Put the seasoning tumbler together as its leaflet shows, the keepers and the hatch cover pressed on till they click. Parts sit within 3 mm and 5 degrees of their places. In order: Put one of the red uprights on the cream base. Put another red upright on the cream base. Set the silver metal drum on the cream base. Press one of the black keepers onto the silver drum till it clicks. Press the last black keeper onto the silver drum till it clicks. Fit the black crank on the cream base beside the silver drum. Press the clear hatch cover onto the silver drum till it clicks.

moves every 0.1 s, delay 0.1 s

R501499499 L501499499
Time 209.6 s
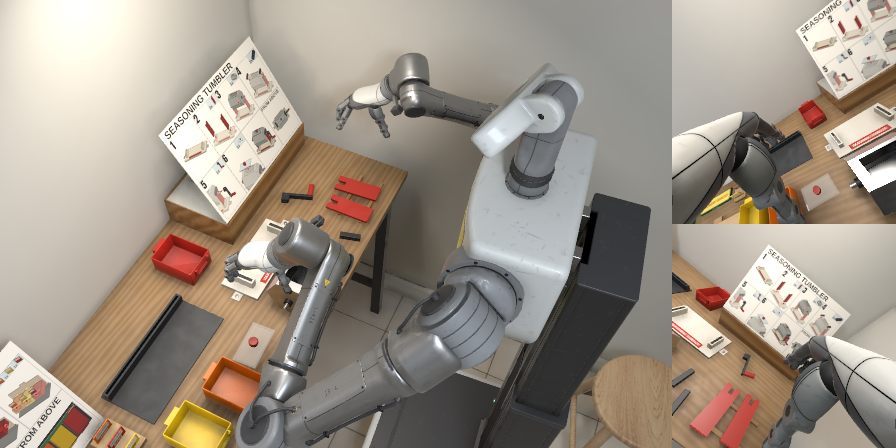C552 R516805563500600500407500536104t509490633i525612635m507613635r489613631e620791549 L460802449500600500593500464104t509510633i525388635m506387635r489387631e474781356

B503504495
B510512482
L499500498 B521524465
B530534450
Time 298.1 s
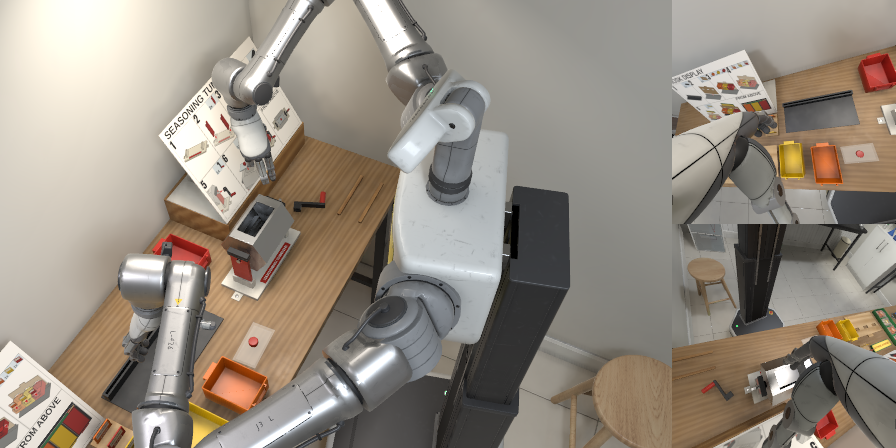C552 R459796530499592540535538414104t509490633i525611635m507612635r489544571e507690568 L425788406553585501585447505104t506535618i525364618m506364618r489363614e445735320

R530544517492474489500e487525502
R526544518492472491500e487528502
R523544518491472493500e488531502
R519544519491472495500e487530500
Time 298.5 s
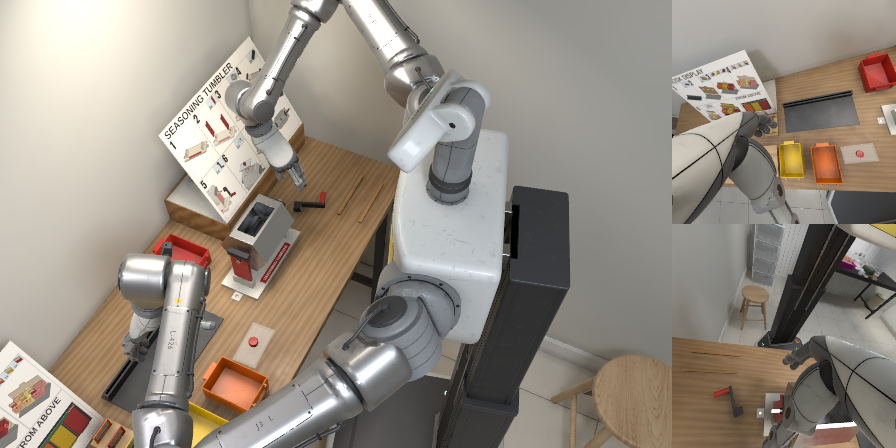C552 R470814537498596528570521431104t509490633i525611635m507612635r489544571e503700570 L425788406553585501585447505104t506535618i525364618m506364618r489363614e445735320

R517543520491472495500
R514543521491471496500
R512544522491472497500
R512544523492472497500e488532496
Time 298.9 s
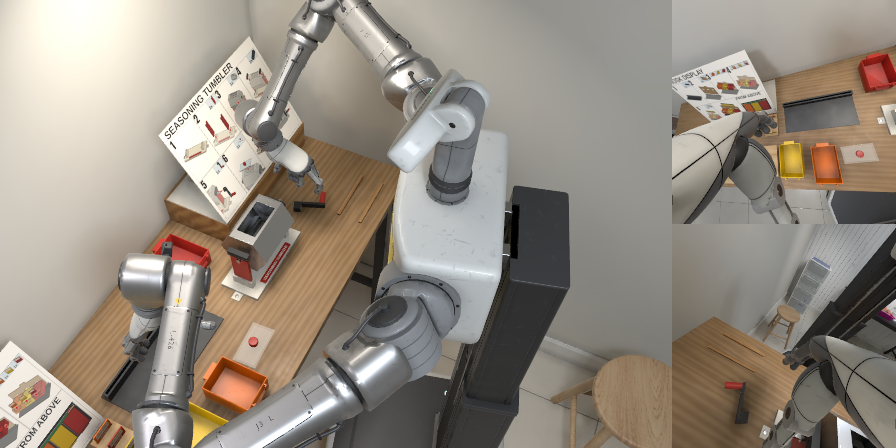C552 R475833546496599513592508463104t509490633i525611635m507612635r489544571e500713570 L425788406552585501585448505104t506535618i525364618m506364618r489363614e445735320

R512544524492472497500e487533495
R511544523493474497500e488533493
R510545520494478498500e489535492
R506537512497486499500e491529492
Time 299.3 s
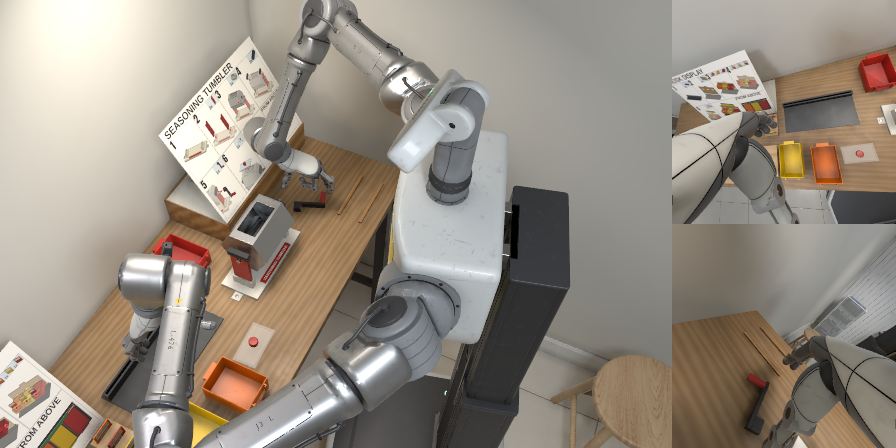C552 R480852555499600500600501498104t509490633i525611635m507612635r489544571e495727568 L425788406553585501585447505104t506535618i525364618m506364618r489363614e445735320

R502526505
R500513500
hold
R501499499
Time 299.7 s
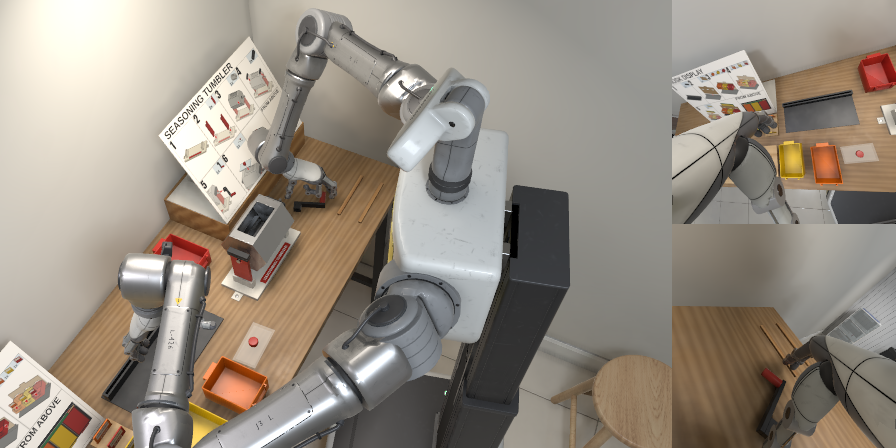C552 R480860556499600500600501503104t509490633i525611635m507612635r489544571e494733566 L425788406553585501585447505104t506535618i525364618m506364618r489363614e445735320

hold
hold
hold
R500506499
R499512498500499500500
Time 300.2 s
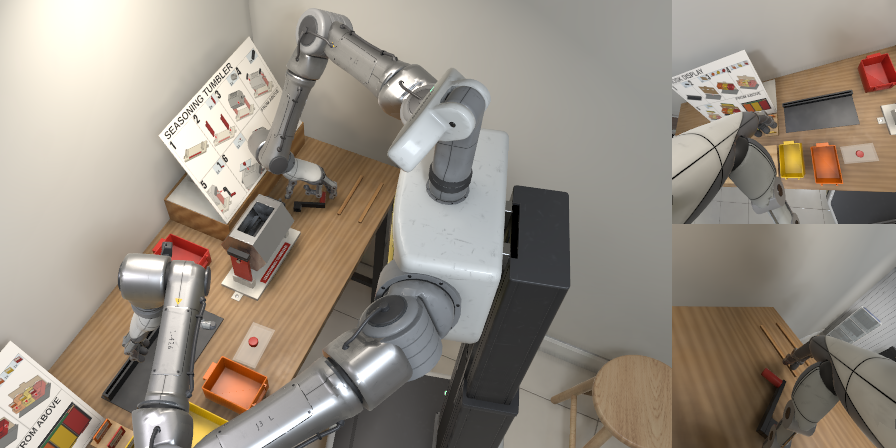C552 R480860556499600500600501502104t509490633i525611635m507612635r489544571e494734566 L425788406553585501585447505104t506535618i525364618m506364618r489363614e445735320

R499516498
R500516499
R501513499
R501508499
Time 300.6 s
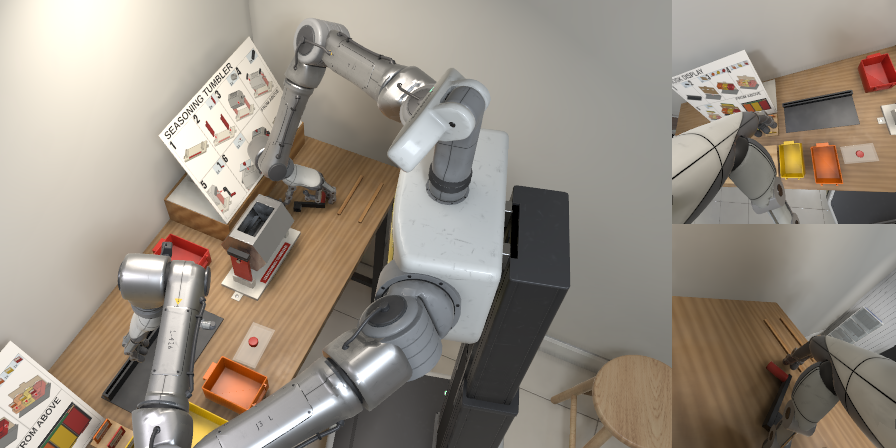C552 R480867556500600500600500503104t509490633i525611635m507612635r489544571e492740564 L425788406553585501585447505104t506535618i525364618m506364618r489363614e445735320

R501503499
hold
hold
Rt501506501i500498500m500496500
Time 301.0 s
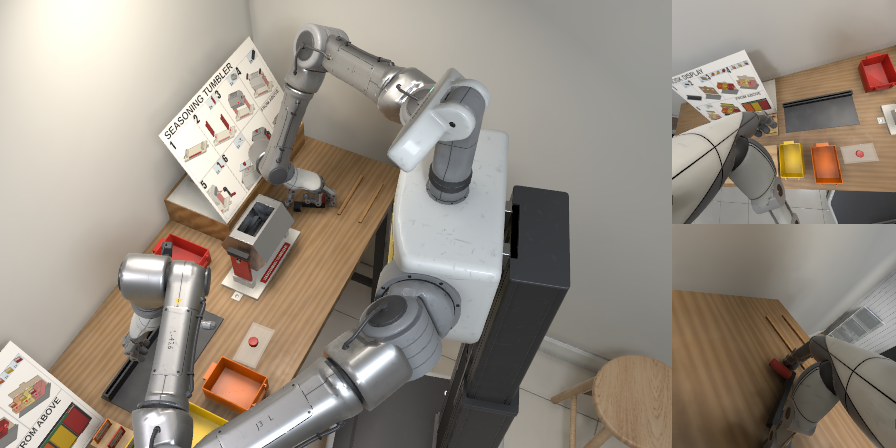C552 R480868556499600500600501503104t509490633i525611635m507613635r489544571e492740563 L425788406553585501585447505104t506535618i525364618m506364618r489363614e445735320

Rt501510501i500494500m500493500
Rt502512501i500492500m500490500
Rt502510500i500493499m500489500
Rt501503500i500493499m500495500
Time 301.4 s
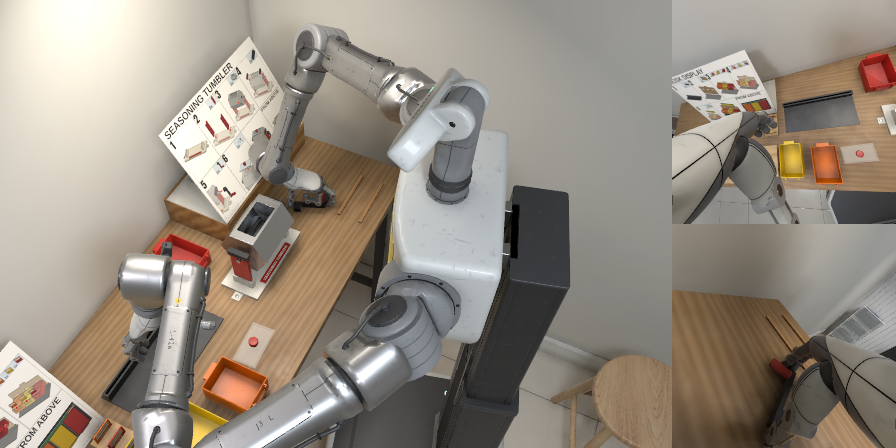C552 R480868556499600500600501503087t510501634i525604635m507603635r489544571e492740563 L425788406553585501585447505104t506535618i525364618m506364618r489363614e445735320

Rt500501500i501500500m500499500
Rt500512501i500496501m500496500r500500499
Rt501525501i499492502m500490500r500500497
Rt502533498i499485501m500486499
